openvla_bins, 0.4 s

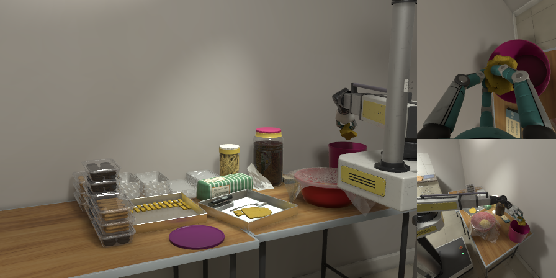R 668 -66 2158, 33 45 83, -24 89 -39, 8, tips 0 -4 147, 16 9 147, -12 7 149. Camera 614, -1 -98 -19

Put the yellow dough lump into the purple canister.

133 127 132 128 128 128 1 128 128 128 128 128 128 128 128 128
